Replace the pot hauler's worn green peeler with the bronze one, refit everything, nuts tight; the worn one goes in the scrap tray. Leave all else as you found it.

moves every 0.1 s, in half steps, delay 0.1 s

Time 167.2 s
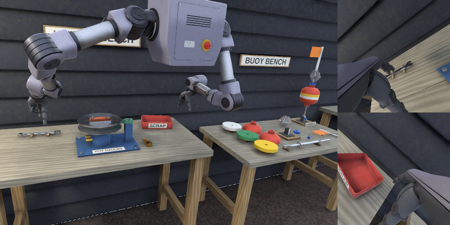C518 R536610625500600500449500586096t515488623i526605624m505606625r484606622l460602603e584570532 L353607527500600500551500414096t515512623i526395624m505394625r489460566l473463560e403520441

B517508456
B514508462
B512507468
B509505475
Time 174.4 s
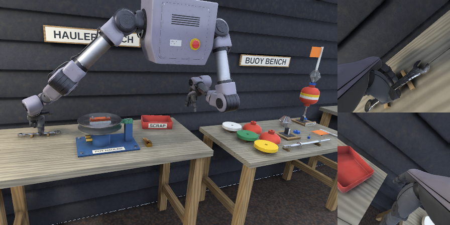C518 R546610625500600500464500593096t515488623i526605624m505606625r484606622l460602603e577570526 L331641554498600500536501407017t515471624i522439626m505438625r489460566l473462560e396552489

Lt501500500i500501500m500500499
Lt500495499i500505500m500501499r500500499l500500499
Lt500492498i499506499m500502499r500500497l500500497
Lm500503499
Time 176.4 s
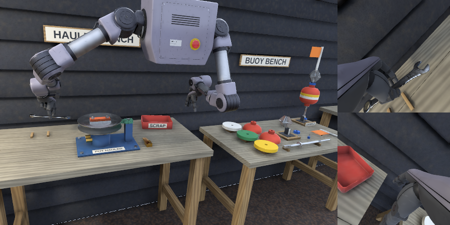C518 R546610625500600500464500593096t515488623i526605624m505606625r484606622l460602603e577570526 L346615562498600501514501401012t515469624i521441626m505442625r488458556l472460551e388535475

L563428535499530498500
L559432533499528498500
L552442528499524498500
L537458521501518497500
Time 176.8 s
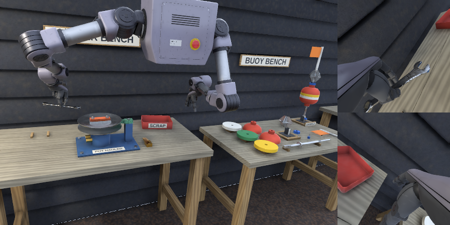C518 R546610625500600500464500593096t515488623i526605624m505606625r484606622l460602603e577570526 L359601569499600501493500400012t515469624i521441626m505442625r488458556l472460551e379518475

L519474511501512497500
L506490506
L500498500
hold
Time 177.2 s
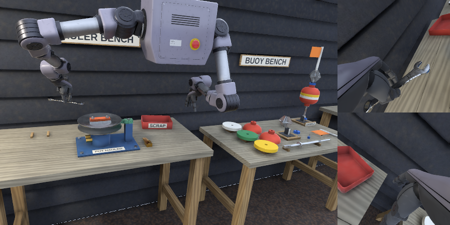C518 R546610625500600500464500593096t515488623i526605624m505606625r484606622l460602603e577570526 L363597572500600501486501401012t515469624i521441626m505442625r488458556l472460551e375509478

hold
hold
B494498494
B482494485
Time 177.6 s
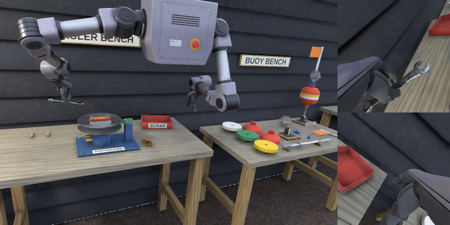C518 R546610625500600500464500593096t515488623i526605624m505606625r484606622l460602603e577570526 L363597571500600501486501401012t515469624i521441626m505442625r488458556l472460551e374508479

B469490473
B457486463
B448484455
B441483450
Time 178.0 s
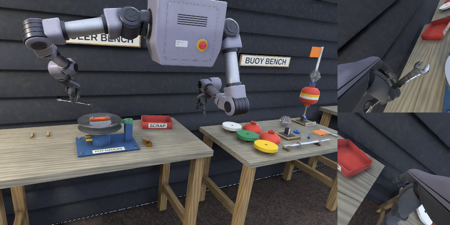C518 R560610613500600500471500596096t515488623i526605624m505606625r484606622l460602603e584570512 L374597572500600501479501402012t515469624i521441626m505442625r488458556l472460551e379508479

B438482447
B436481445
B438482446
B444484452
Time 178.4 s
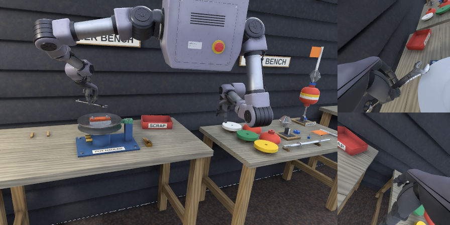C518 R592610579500600500487500599096t515488623i526605624m505606625r484606622l460602603e597570479 L402597570500600501463501407012t515469624i521441626m505442625r488458556l472460551e389508477

B453486459
B462488467
B475492477
B487496488
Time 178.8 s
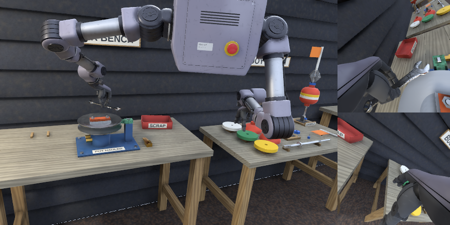C518 R610610553500600500498500600096t515488623i526605624m505606625r484606622l460602603e604570451 L419597566500600500453501412012t515469624i521441626m505442625r488458556l472460551e397508475

hold
hold
hold
hold
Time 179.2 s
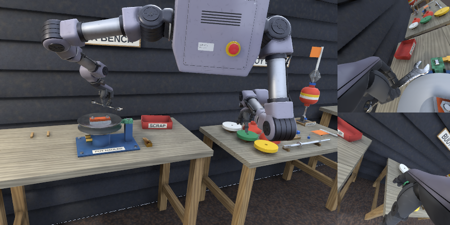C518 R611610551500600500500500600096t515488623i526605624m505606625r484606622l460602603e604570447 L421597566500600501452501412012t515469624i521441626m505442625r488458556l472460551e399508475

hold
hold
L501500502500510500500
L502500503500520500500
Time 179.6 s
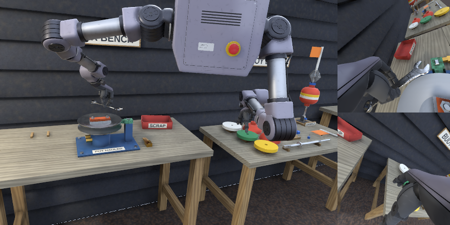C518 R611610551500600500500500600096t515488623i526605624m505606625r484606622l460602603e604570447 L421597566500600501452501412012t515469624i521441626m505442625r488458556l472460551e399508475

L504500507500528500500
L507500507502534499500
L507500507502536499500
L507500507503538501500
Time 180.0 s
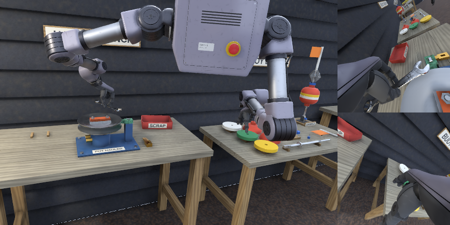C518 R611610551500600500500500600096t515488623i526605624m505606625r484606622l460602603e604570447 L422597567501600501434502425012t515469624i521441626m505442625r488458556l472460551e401517474

L507500507501538502500
L507500507500538500500
L507500507500538500500
L505500508502536499500
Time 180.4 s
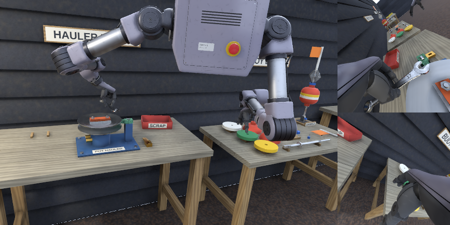C518 R611610551500600500500500600096t515488623i526605624m505606625r484606622l460602603e604570447 L423597568501600502416502445012t515469624i521441626m505442625r488458556l472460551e406529477

L505502508502536499500
L505502508500536500500
L507500507501536502500
L506500506501536502500
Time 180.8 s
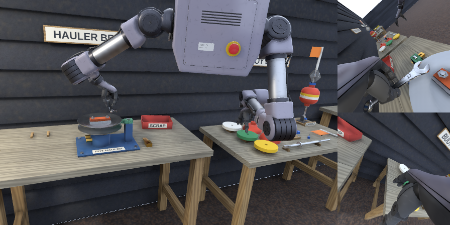C518 R611610551500600500500500600096t515488623i526605624m505606625r484606622l460602603e604570447 L425598570502600503405503469012t515469624i521441626m505442625r488458556l472460551e412539484

L506502506500536500500i499513495m500508497r500499499
L509504506500536500500
L508506505500536500500
L508510502501532502500
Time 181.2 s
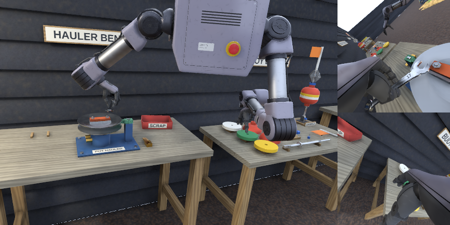C518 R611610551500600500500500600096t515488623i526605624m505606625r484606622l460602603e604570447 L426598571503600503400503495012t515469624i521442626m505442625r488457555l472460551e418545493

L507516496501524502500
L508522490500516500500
L506516491
L503508498
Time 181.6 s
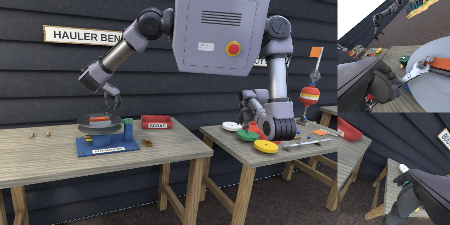C518 R611610551500600500500500600096t515488623i526605624m505606625r484606622l460602603e604570447 L428601570503600503401503510012t515469624i521442626m505442625r488457555l472460551e423549498

hold
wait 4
L500500500500502500500
L502502499498504501500
L504504500496506500500
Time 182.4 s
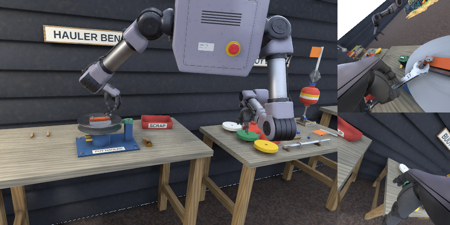C518 R611610551500600500500500600096t515488623i526605624m505606625r484606622l460602603e604570447 L428603570504600503401503511012t515469624i521442626m505442625r488457555l472460551e424550498

L506506498496506500500
L505504497496504500500
L503502491
L502500492
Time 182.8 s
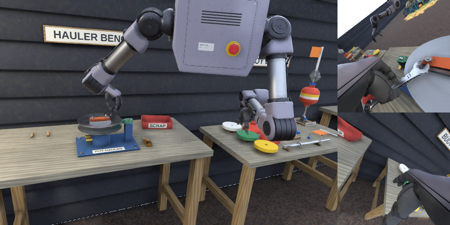C518 R611610551500600500500500600096t515488623i526605624m505606625r484606622l460602603e604570447 L429604569503600500401503515012t515469624i521442626m505442625r488457555l472460551e426551500

L500500493
L497498495
L495498496
L491498497
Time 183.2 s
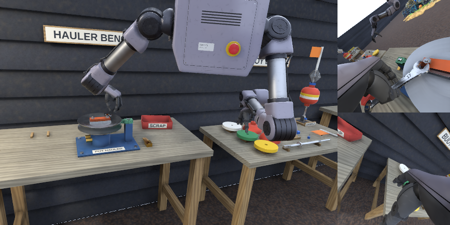C518 R611610551500600500500500600096t515488623i526605624m505606625r484606622l460602603e604570447 L429604568503600500401503515012t515469624i521442626m505442625r488457555l472460551e425551498

L491500497500498500500
L488500496500494500500
L488498496500488500500
L488498496500486500500
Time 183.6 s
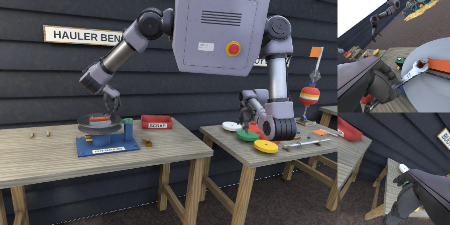C518 R611610551500600500500500600096t515488623i526605624m505606625r484606622l460602603e604570447 L427604567503600500401503513012t515469624i521441626m505442625r488457555l472460551e424550497

L490498495500484500500
L490500495500484500500
L487500492500484500500
L489500490500484500500
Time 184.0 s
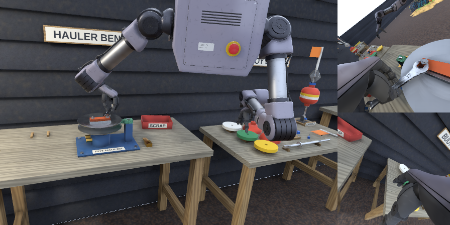C518 R611610551500600500500500600096t515488623i526605624m505606625r484606622l460602603e604570447 L425604566503600500400503502012t515469624i521442626m505442625r488457555l472460551e420548494

L492500491500486500500
L497500492500488500500
L500500493
L502500492
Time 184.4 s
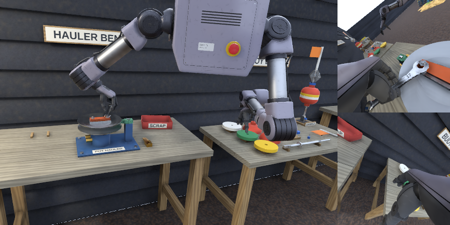C518 R611610551500600500500500600096t515488623i526605624m505606625r484606622l460602603e604570447 L423604565503600500400503493012t515469624i521442626m505442625r488457555l472460551e417545489

L503500491
L503498493
L502498496
hold
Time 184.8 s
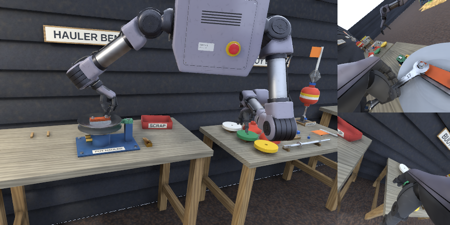C518 R611610551500600500500500600096t515488623i526605624m505606625r484606622l460602603e604570447 L424604563503600500400503491012t515469624i521442626m505442625r488457555l472460551e416544487

hold
hold
L490500499502496492500
L482500498503494486500
L476498496501494487500
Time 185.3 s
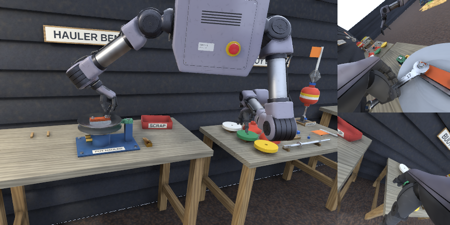C518 R611610551500600500500500600096t515488623i526605624m505606625r484606622l460602603e604570447 L424604563505600501401505490012t515469624i521442626m505442625r488457555l472460551e415543487

L478498495500490493500t501480494m500508496
L474498493501480497500t501483494i499516494m500510495
L469498489501472502500m500512494
L466498488498466504500t501487495i499519493m500515493
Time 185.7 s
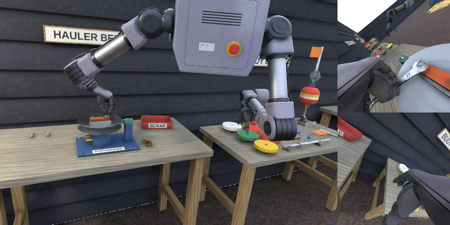C518 R612610551500600500500500600096t515488623i526605624m505606625r484606622l460602603e604570447 L421604562512599503402513482012t515465623i522438627m505438627r488457555l472460551e413540485

L468498487497464507500
L470498486497464507500
L471498485497464509500
L473500484495464508500
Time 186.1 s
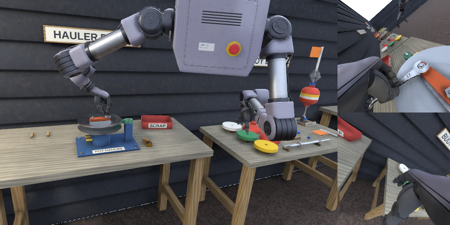C518 R611610551500600500500500600096t515488623i526605624m505606625r484606622l460602603e604570447 L417604561509599504409510459012t514466623i522439626m505438626r488457555l472460551e406530478

L476500485495464508500t503484495i499516494m500512495
L477498484496466505500
L483498485498470504500t502481494i499513495m500508496
L489498490498480501500
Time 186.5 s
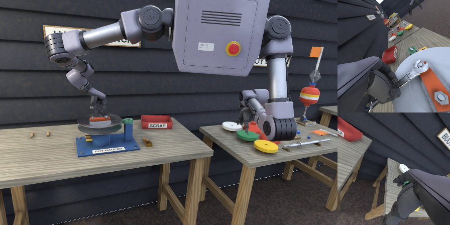C518 R611610551500600500499500600096t515488623i526605624m505606625r484606622l460602603e604570447 L413604558504600503421505440012t515469624i521442626m505442625r488457555l472460551e400516474

L496500498500490500500
L500500500
hold
hold
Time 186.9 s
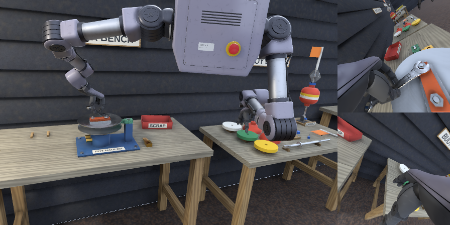C518 R611610551500600500500500600096t515488623i526605624m505606625r484606622l460602603e604570447 L411604556503600503429504430012t515470624i521442625m505442625r488457555l472460551e399508476

L493500504
L485500507
L479498511501500502500
L477496512
